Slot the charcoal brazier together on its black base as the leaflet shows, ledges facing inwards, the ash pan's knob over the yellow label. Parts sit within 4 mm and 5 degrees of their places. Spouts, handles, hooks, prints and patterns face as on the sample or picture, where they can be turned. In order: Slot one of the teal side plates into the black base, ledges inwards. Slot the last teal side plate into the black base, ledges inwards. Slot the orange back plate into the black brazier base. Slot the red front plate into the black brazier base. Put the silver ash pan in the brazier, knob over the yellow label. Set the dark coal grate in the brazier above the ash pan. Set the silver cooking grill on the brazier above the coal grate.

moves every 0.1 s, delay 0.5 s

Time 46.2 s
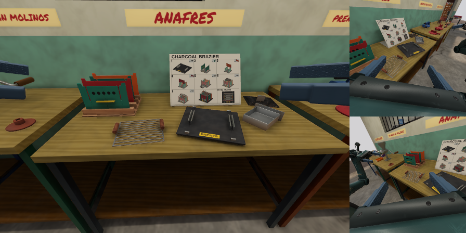C531 R544518305426521563564498576110e616574278 L428520319574532560559514420110e382576267

hold
R500498500 L500498500
R500493500e500493500 L500493500e500493500
R500487500e499487500 L500487500e500487500
R500481500e500481500 L500481500e500481500
R500476500e502475500 L500476500e499477501
R500474500e502473501 L500474500e499474501
R500477500e501476501 L500477500e499477500
R500481500e500481500 L500481500e500481500
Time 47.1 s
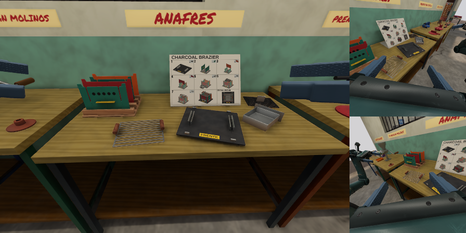C531 R544517305426521563564498576110e617573278 L428520319574532560559514420110e382575267

R500481500e500481500 L500481500e500481500
R500482500e499482500 L500482500e500482500
R500481500e500482500 L500481500e500481500
R500481500e500481499 L500481500e500481500
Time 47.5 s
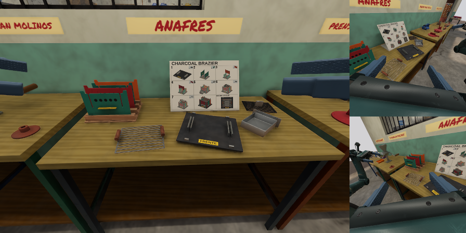C531 R544516305426521563564498576110e617571278 L428518319574532560559514420110e382574268

R500481500e500481499 L500481500e501481500
R500480500e500480500 L500480500e500480500
R500481500e500481500 L500481500e500481500
R500481500e500481500 L500481500e500481500
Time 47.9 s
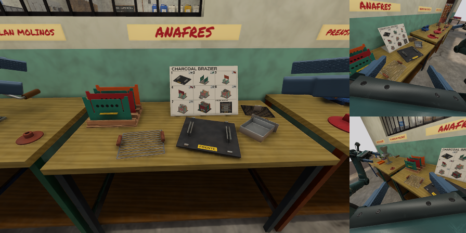C531 R544516305426521563564498576110e617572278 L428518319574532560559514420110e382574268

R500483500e499483500 L500483500e501483499
R500487500e497488499 L500487500e502487498
R500493500e497495499 L500493500e502493498
hold
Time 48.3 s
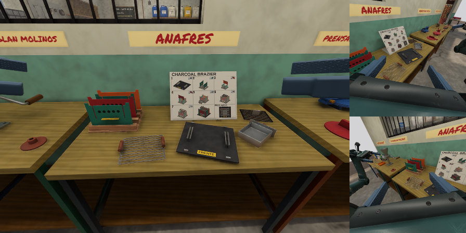C531 R544516305426521563564498576110e617572278 L428518319574532560559514420110e382574268

R500500500
L500500500
hold
hold
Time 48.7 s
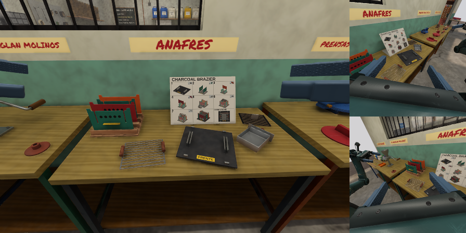C531 R544518305426521563564498576110e616574278 L428520319574532560559514420110e382576267

B501501499
B503505495
B505509491
B507513486
B510517482
B513521478
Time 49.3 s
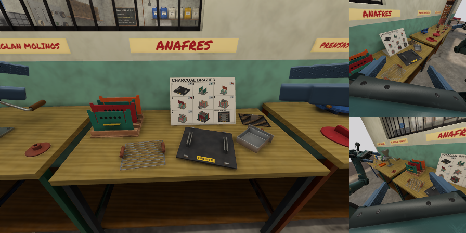C531 R544518305426521563564498576110e616574278 L428521319574532560559514420110e382576267

B514524475
B516526472
B518529469
B520532466
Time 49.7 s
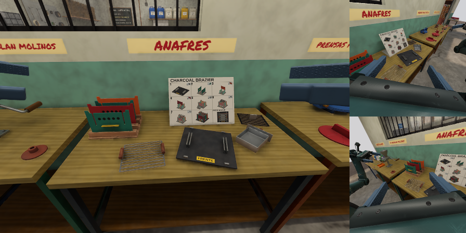C531 R544518305426521563564498576110e616574278 L428520319574532560559514420110e382576269

B521534464
B522535462
B522536461
B522536461
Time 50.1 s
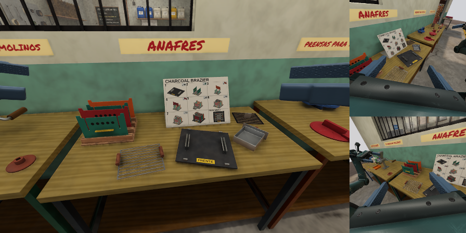C531 R544518305426521563564498576110e615574278 L428520319574532560559514420110e381576270

B523537460
B523536461
B523536461
B521534463
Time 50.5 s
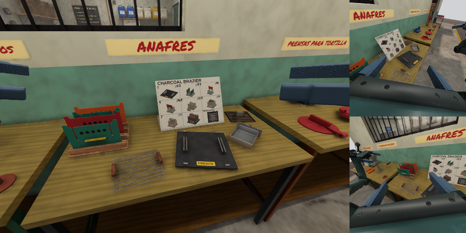C531 R544518305426521563564498576110e615574277 L428520319574532560559514420110e381576270

B520532466
B519531468
B517528470
B515525473
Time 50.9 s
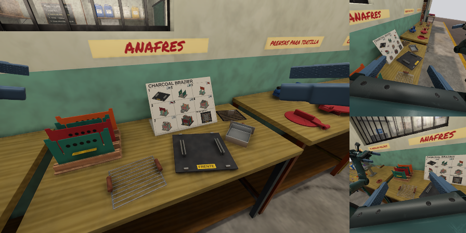C531 R544518305426521563564498576110e615574277 L428520319574532560559514420110e381576270

B513522476
B511519480
B509515484
B507511488
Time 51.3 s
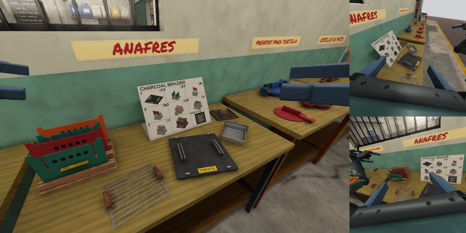C531 R544518305426521563564498576110e616574277 L428521319574532560559514420110e382576269

B504507492
hold
hold
hold
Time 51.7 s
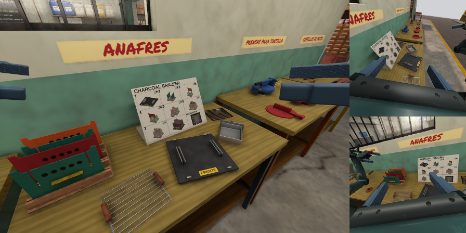C531 R544518305426521563564498576110e616574278 L428520319574532560559514420110e382576268

hold
hold
L492511507498500502460
L484523515496500504460
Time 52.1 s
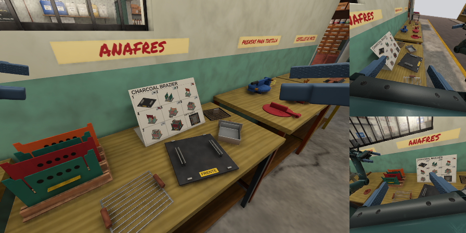C531 R544518305426521563564498576110e617574278 L428520319574532560559514420110e383576267

L478533522494500505460
L475538525493500506460e495504487
L474541525492500506460e491499484
L473540525492500506460
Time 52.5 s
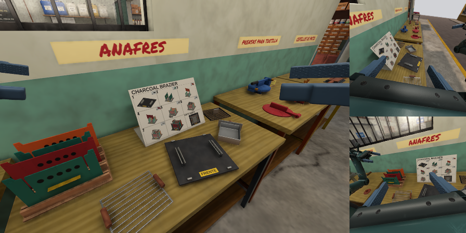C531 R544518305426521563564498576110e616574278 L428521319573533559558514420109e382576267

L472541526492500507461
L473540526493500507500
L474541525493500507500
L474541524493500506500
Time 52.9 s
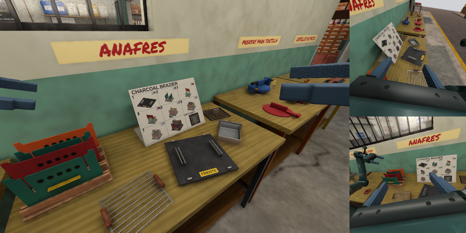C531 R544518305426521563564498576110e616574278 L418536329571544556557511419073e380578261

L474541525493500506500
L474542525493500507500
L475541524494501507500e508495518
L477540523494501506500
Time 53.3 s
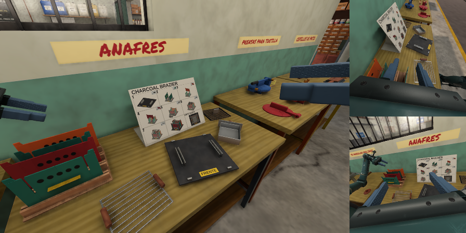C531 R544518305426521563564498576110e617574278 L406554340566556549556507417037e380577262

L482535518495500505500
L487526512497500504500
L493516507
L497509504
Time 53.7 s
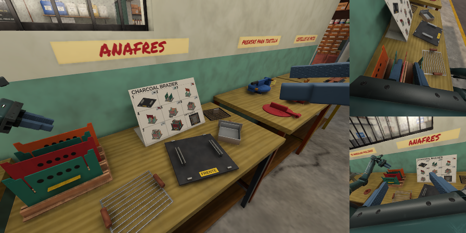C531 R544518305426521563564498576110e617574278 L394572351561567542555503416030e382574268

hold
hold
hold
hold
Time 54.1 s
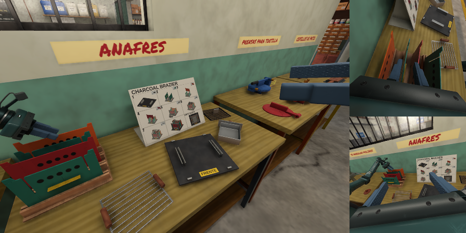C531 R544518305426521563564498576110e617574278 L387586358557573537554501416030e384572273

L500510498499499500500
L500520497
L500524497500499501500
L499523498
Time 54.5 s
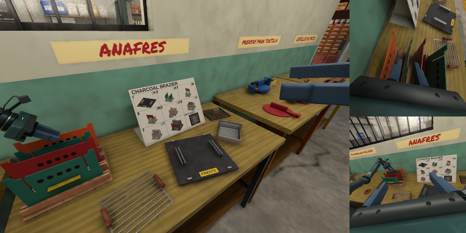C531 R544518305426521563564498576110e616574278 L387588358557574537554501416030e385573273

L500519499500500500500
L500514500
L500507500
L500502500
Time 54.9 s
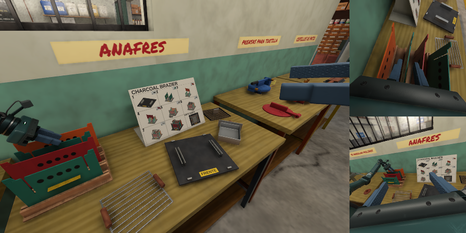C531 R544518305426521563564498576110e617574278 L387595357556574537555501416030e384576270

hold
L500500500500500500470
hold
hold
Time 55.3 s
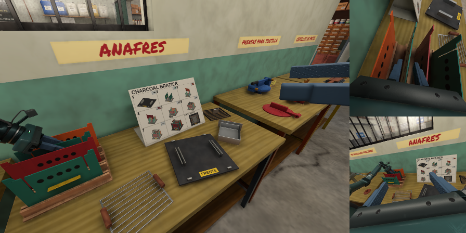C531 R544518305426521563564498576110e617574278 L387601357556574537555501416030e385578269

hold
hold
hold
L501494499
L501482499
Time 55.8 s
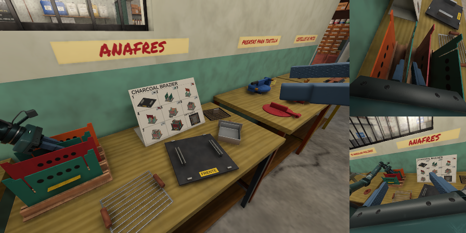C531 R544518305426521563564498576110e616574278 L387601357556574537555501416011e385578269

L501465499e499488508
L501451499e499483511
L501446499
L500445500
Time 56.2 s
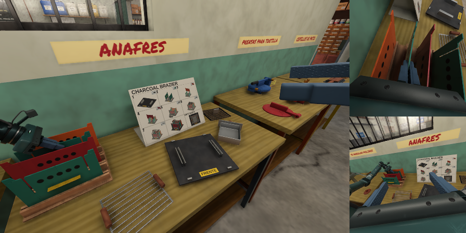C531 R544518305426521563564498576110e617574278 L387601357555574538555502416003e385578269

L500444500
L500445500e497468509
L501452500e496468507
L500462500e498475503
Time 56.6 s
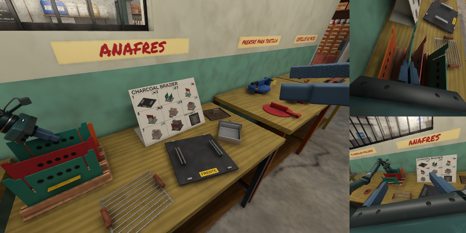C531 R544518305426521563564498576110e617574278 L387583357556575537555500416003e384571273

L500475500e499482503
L500484500e500489502
L500492500e499493501
hold
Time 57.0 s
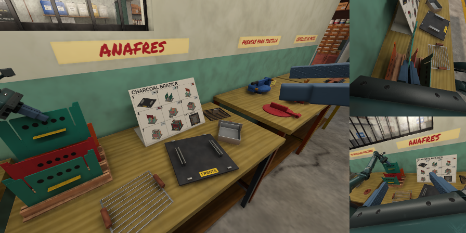C531 R544518305426521563564498576110e617574278 L387561357556574537555500416003e383558277

hold
hold
hold
L501497499
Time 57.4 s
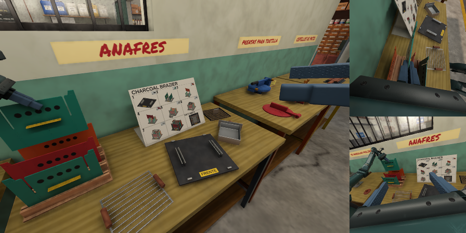C531 R544518305426521563564498576110e617574278 L387554357556574537555500416003e383553278

L501497498
hold
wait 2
L511488501500497500500
L523479503500493500500
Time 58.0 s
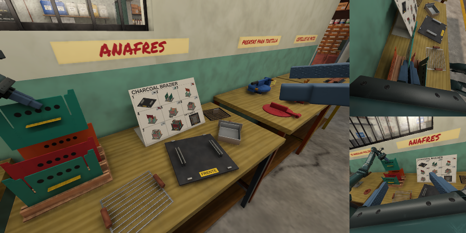C531 R544518305426521563564498576110e617574278 L387554357556574537555501416003e383553278

L538478505501489500500
L547485507501486499500
L551490508500485499500
L552492508500485499500
L553495507500485500500e513508513
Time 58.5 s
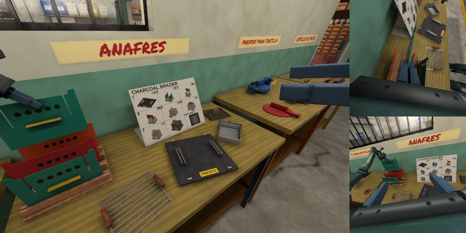C531 R544518305426521563564498576110e617574278 L390551357554574539558500418003e383553278

L552497507500485500500
L552498507500485499500
L552500506500485499500
L551503506500484499500
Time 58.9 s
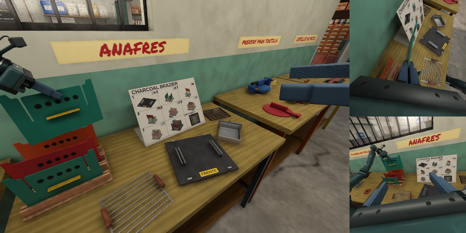C531 R544518305426521563564498576110e617574278 L410546361545574550574500433003e385557279

L552505507500484499500
L551506507500485499500
L550507506500485500500
L550510505500485500500e542500523
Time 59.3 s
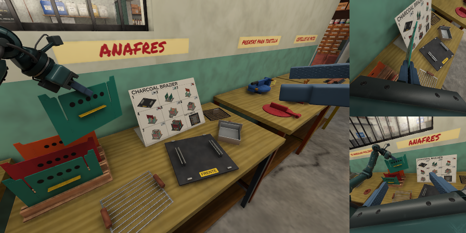C531 R544518305426521563564498576110e616574278 L433546365532575559588501452003e392559287

L550512505500485499500e539497519
L550516505500486499500e534485516
L549518505500486500500e534480514
L547522504499486500500e537482512
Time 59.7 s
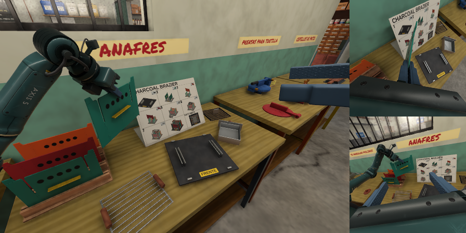C531 R544518305426521563564498576110e616574278 L456550368516575564597501475003e406558297

L544525504499487499500e536483509
L540530504500488499500e540492507
L538535503500488500500e541497504
L532542502499490500500e535504501
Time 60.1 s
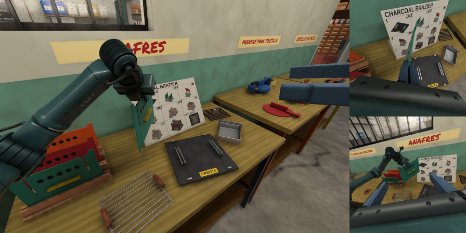C531 R544518305426521563564498576110e617574278 L478556371501574567600501498003e423553305

L524543502499493500500e529511499
L514540500499496500500
L507532499500498500500
L501520499
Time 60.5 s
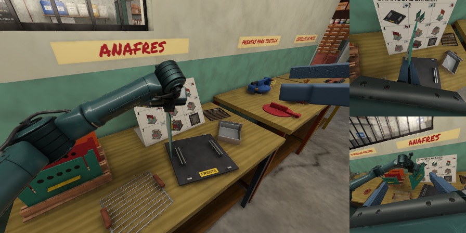C531 R544518305426521563564498576110e617574278 L497569374487574566598501518003e441550308

L500509499
hold
hold
L500498500
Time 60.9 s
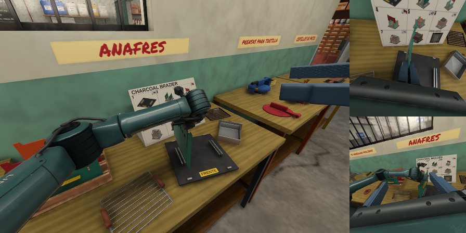C531 R544518305426521563564498576110e616574278 L506587375481574564596501528003e449555307

hold
L500499499500499500500
L498501501
L496504502500499501500
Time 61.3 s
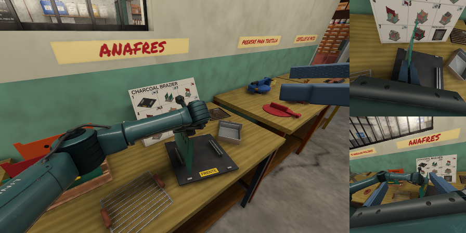C531 R544518305426521563564498576110e616574278 L506591375480574564596501528003e450557307

L496506502500499501500
L499507500
L501507499
L502506499499500501500
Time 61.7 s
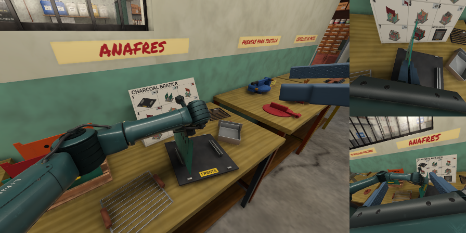C531 R544518305426521563564498576110e616574278 L506592375480575564596501529003e450557307

L502506500
L502505500500500502500
L501505499
L501503499e500498500
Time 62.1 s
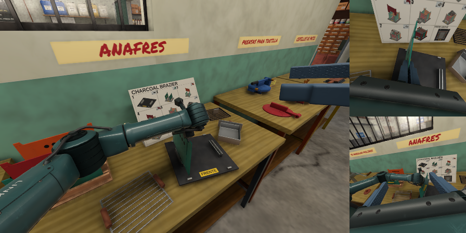C531 R544518305426521563564498576110e616574278 L505595376479574563595502530003e450559307

Le500496501
hold
hold
L500499500500500500500
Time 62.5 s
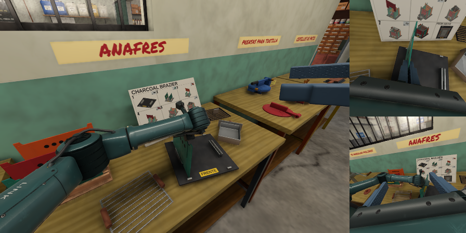C531 R544518305426521563564498576110e616574278 L505599376477575563595504530003e452560306

hold
hold
hold
L500498499
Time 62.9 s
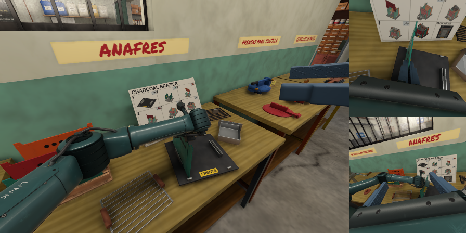C531 R544518305426521563564498576110e616574278 L505599376477574563595504530003e452558306

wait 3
L500498500500500500519
L500500500
hold
L500502500
hold
L500494500499500500500
L500483500
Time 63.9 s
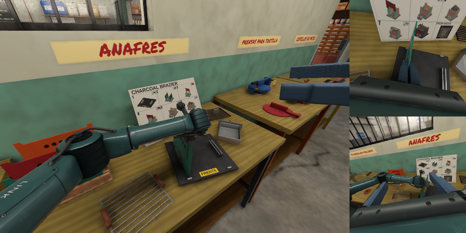C531 R544518305426521563564498576110e617574278 L505598376477574563595504530012e452558307

L498471500
L494461501501502500500
L481460503502505501500
L466465505503509502500
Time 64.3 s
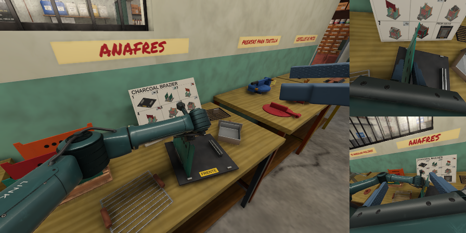C531 R544518305426521563564498576110e617574278 L505598376477574563595504530022e452558307

L456469505505512502500
L455471503506514502500
L455471500505514502500
L456471497505514502500
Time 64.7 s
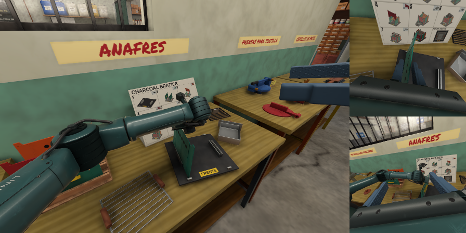C531 R544518305425521563564498576110e616574278 L504585376479574564596504527022e447551308

L457470494506515501500
L457470491506516501500
L459470487507516501500
L460470484507516500500
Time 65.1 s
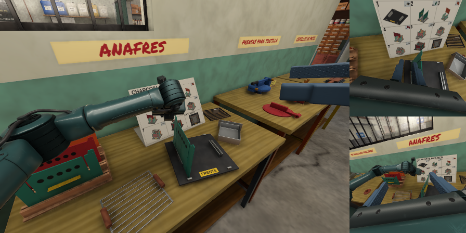C531 R544518305425521563564498577110e617574278 L485571378489569572599506509022e422546305

L462470480506516500500
L463470477506516499500
L466470473507517499500
L468470469507517499500
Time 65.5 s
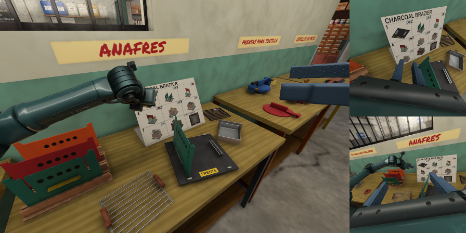C531 R544518305425521563564498577110e617574278 L466558374505562578599508487022e398544294

L471472466506516498500
L473473463506516498500
L475473459506517497500
L478474457506516497500
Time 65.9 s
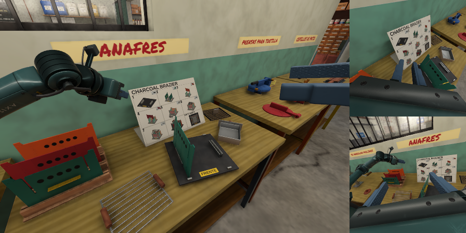C531 R544518305425521563564498577110e616574278 L450544365526553581593509464022e380544275

L480476455505516497500
L483478453505516497500
L486482457504514497500
L490488464503511497500
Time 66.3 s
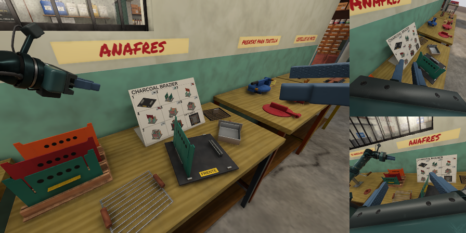C531 R544518305425521563564498577110e616574278 L437531349547544577582512443022e369544253

L494495476501508498500
L497501487500505499500
L499503495
hold
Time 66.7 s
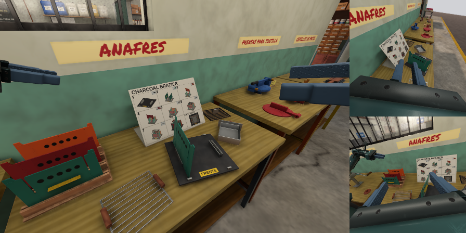C531 R544518305425521563564498577110e617574278 L429521329566534567567514427022e366542233

hold
L500500501
hold
hold
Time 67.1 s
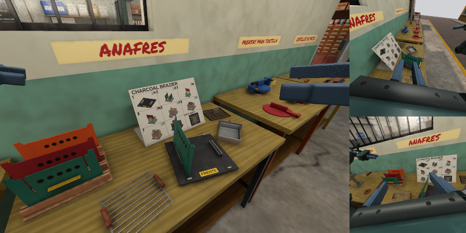C531 R544518305426521563564498576110e616574278 L426519319573531561560515422022e366541225

L499500501
hold
hold
hold
